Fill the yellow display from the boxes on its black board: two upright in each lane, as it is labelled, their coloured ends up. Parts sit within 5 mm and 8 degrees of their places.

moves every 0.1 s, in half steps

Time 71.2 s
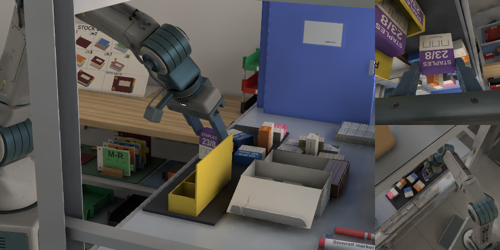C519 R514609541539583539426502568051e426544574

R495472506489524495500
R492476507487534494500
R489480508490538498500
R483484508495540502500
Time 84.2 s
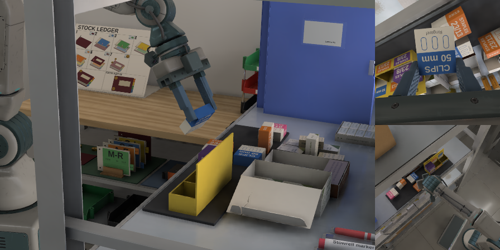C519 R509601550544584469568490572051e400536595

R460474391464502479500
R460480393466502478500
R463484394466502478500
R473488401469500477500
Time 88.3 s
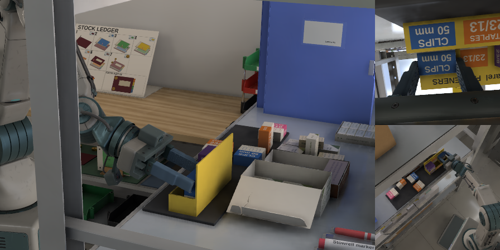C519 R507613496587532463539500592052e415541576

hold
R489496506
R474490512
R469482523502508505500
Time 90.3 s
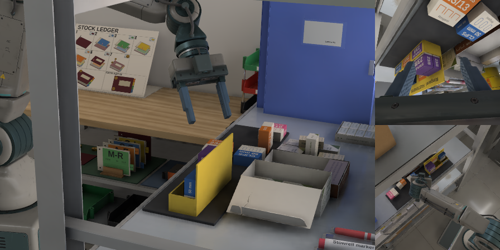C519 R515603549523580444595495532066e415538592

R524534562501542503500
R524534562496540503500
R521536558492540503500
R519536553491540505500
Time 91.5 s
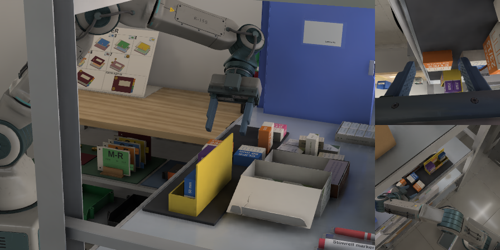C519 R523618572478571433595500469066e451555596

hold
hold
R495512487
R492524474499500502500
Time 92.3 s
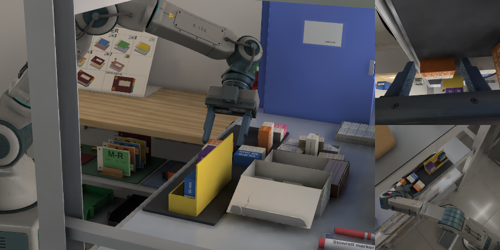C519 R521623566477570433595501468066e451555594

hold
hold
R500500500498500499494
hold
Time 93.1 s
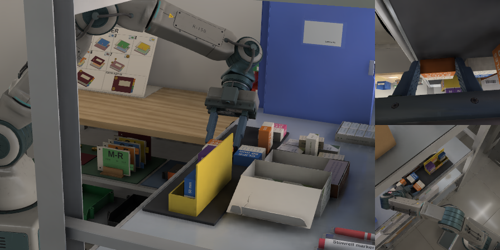C519 R521624566477570432595500468052e451555594

R500498500
R500486500
R498472499501500498494
R494464495504504495500
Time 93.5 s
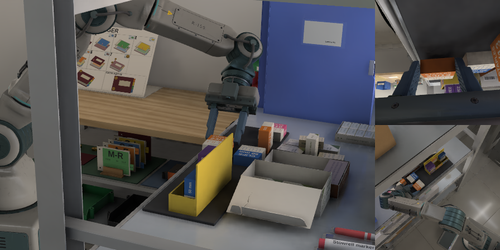C519 R521620566478571433595500468052e450554594

R487462490509510491500
R483468483514518484500
R482470478515522476500
R480476473515524474500
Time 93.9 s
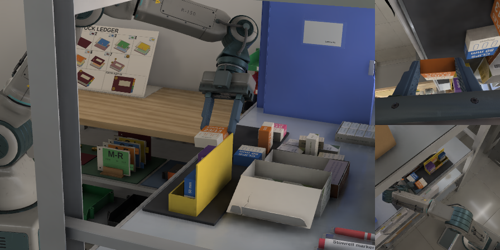C519 R518614562480579443589491456051e444550592

R479478468514524471500
R479482466513524468500
R478482463509522467500
R477484460507520466500
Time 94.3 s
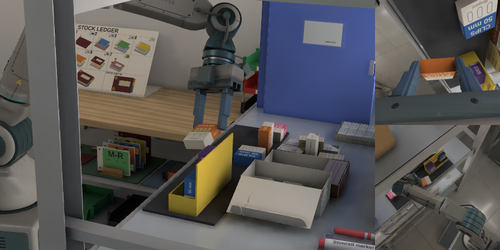C519 R513610555490587452577476441051e433545589

R477484459505520465500
R476484456504518464500
R476484456504516464500
R476482456506516463500
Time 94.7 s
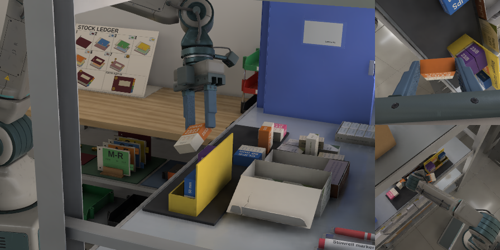C519 R508607546507589455561460432051e420540590

R477478454510516465500
R480476453513516467500
R482476454517516468500
R484476453521518470500
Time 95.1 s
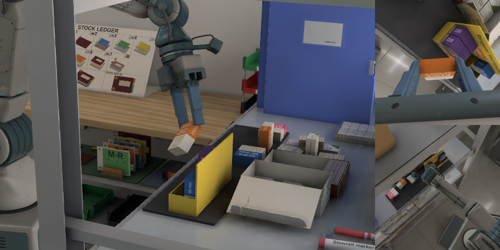C519 R504603536523590462542456421051e409537591

R484474453524518472500
R485474456525518474500
R486476458524520476500
R488480459524522476500
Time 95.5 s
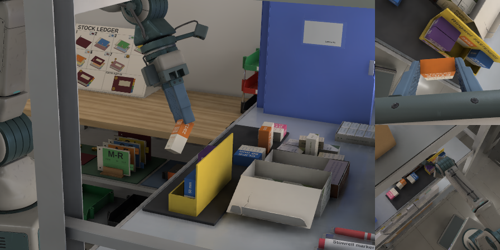C519 R501598527536590474523464409051e405537590

R490482460526522477500
R490486464524522476500
R489488466522524477500
R490492469520526476500
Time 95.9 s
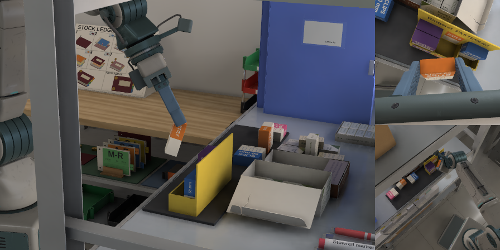C519 R498595520547586482502478402051e404537589

R493494472518528475500
R497498474517528477500
R497500479515528476500
R502502481515528476500
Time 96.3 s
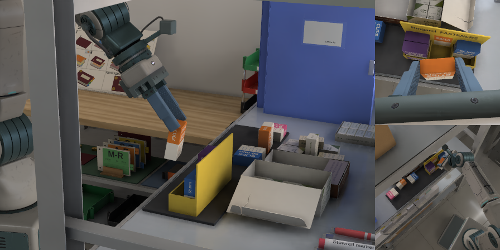C519 R498595515558579481480491402051e403537589

R502506486514528475500
R507508490515528476500
R507508494515524478500
R505506498511516485500
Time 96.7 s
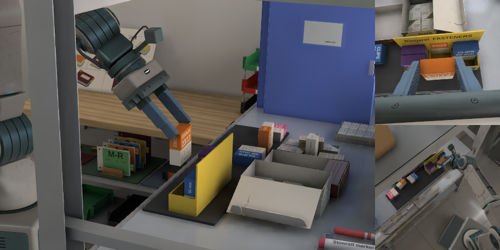C519 R499597513566572477462506408051e401536590

R503504499505508494500
hold
hold
hold
R527504490498500499506
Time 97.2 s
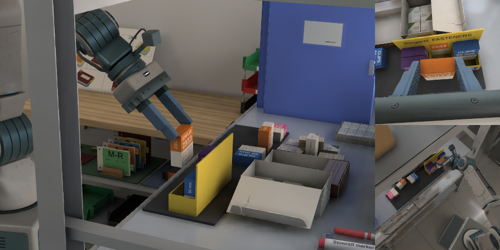C519 R499597513567571477460508409051e401536590

R550508479
R560516475
R547518480
R529514489
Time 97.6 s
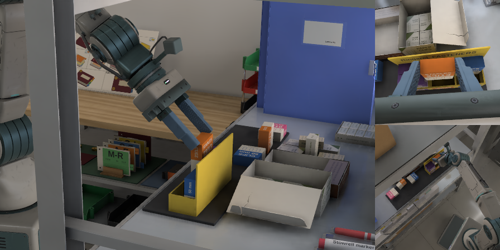C519 R509600508567571476460507409052e409538584

R517514497
R509514500
R503514499
R498508495
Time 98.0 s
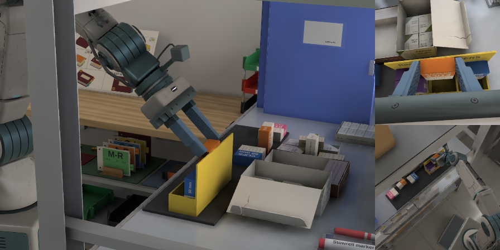C519 R511603508567571476460507409052e411539582

R495506491
R497504492
R499508497
R502514505495500502500
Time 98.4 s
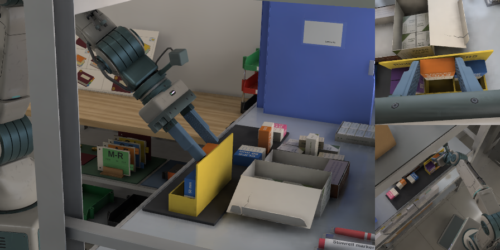C519 R511604507567571476460507409052e412539582

R503520508489500506500
R503516508487500505500
R502510505490500502500
hold
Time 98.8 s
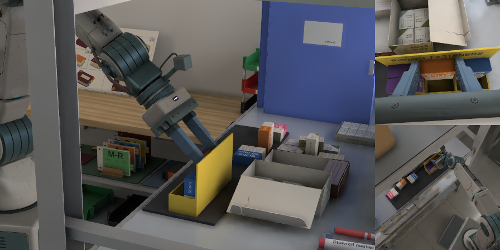C519 R511608508565570471460499408052e412539583

hold
R500500500
R500500500500500500500
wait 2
R500500500500500500510
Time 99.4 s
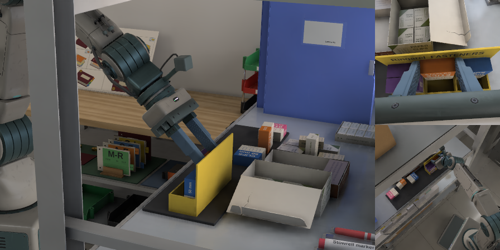C519 R511608508565570471460499408052e412539583

R500500500500500500508
R499498502
R489488506
R478478510499498502500
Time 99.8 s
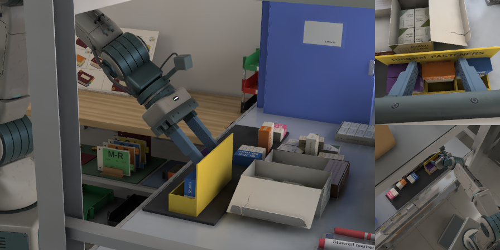C519 R511607509565570471460499408060e411538583

R474474519497486507500
R480476524496474514500
R488482530494466517500
R496486533492462516500
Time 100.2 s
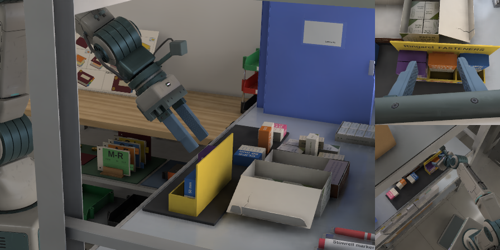C519 R507602513563575478475493403060e408538586

R501492540492462516500
R505496542491462514500
R510502544492462512500
R514504546492462512461
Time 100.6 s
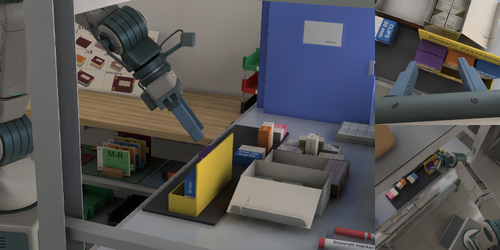C519 R508601521559580490502486401060e408538585

R520508547493460510500
R523510546491460509500
R526514548492460507500e516506485
R528516548494462508500
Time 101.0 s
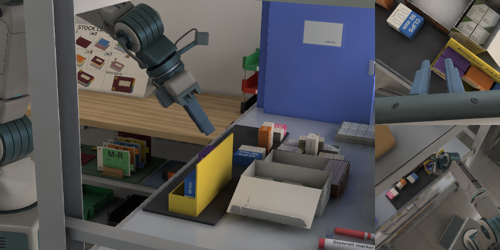C519 R512603530555584500527482405021e412538584

R532518546494462508500
R534520545493460510500
R537522544493460510500
R538522542496462509500
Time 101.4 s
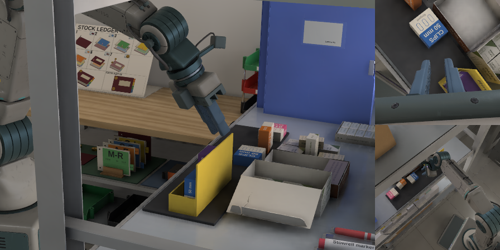C519 R518607539547587511553481418021e418541580

R539524540498462510500
R539524538499462513500
R539524534498462514500
R538522531500462515500
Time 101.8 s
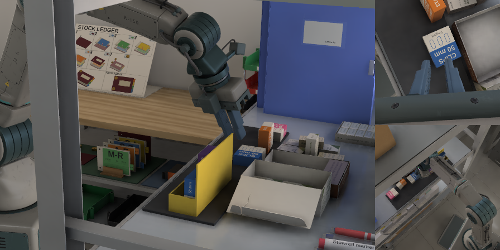C519 R527612547536591521575485436021e429546575

R534520527499462517500
R531516523499464517500
R527512517500472515500
R519506511500480513500
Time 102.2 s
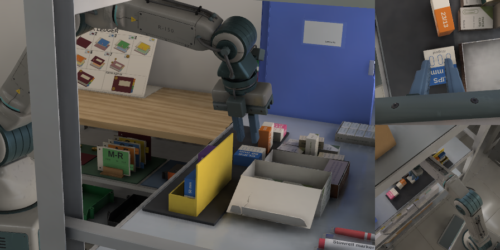C519 R534616553517595527591496459021e443554570

R510504507500488509500
R505500504
R501500503500498500500
hold
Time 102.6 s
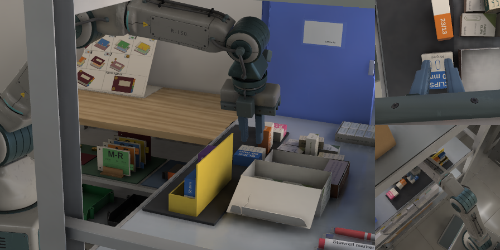C519 R536616554511595528593500464021e447557569

hold
hold
R500508500
R501518498
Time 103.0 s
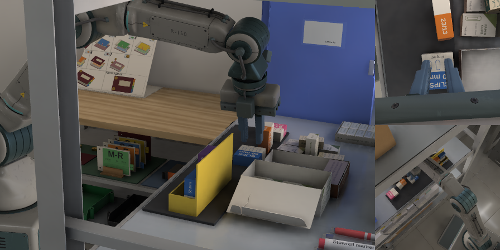C519 R536617554511595528593500464021e447557569

R501522498
R500518500
R489512504
R481504509
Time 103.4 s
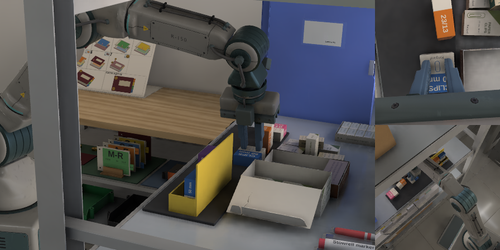C519 R535621554511595528593499464021e446557569

R473502510
R475502510
R484494506
R494488499499500502540
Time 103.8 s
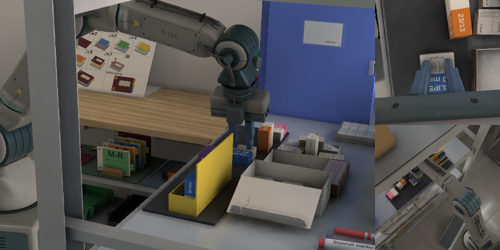C519 R531620556511595528593499464021e442553571

R493484481500500500540
R489484466500500500540
R485488456500500500510
R488494459
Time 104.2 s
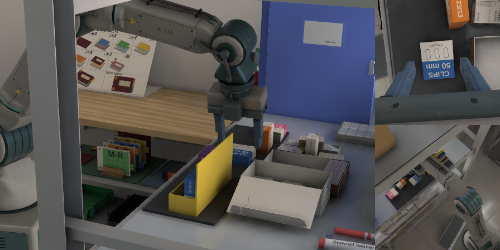C519 R529617550511595528593500464066e442553569

R492498474
R495500487
hold
R500500500
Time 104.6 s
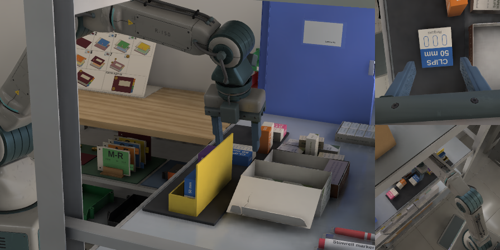C519 R528617546511595528593500465066e441554568

hold
hold
R501516507
R503532512
R504538515
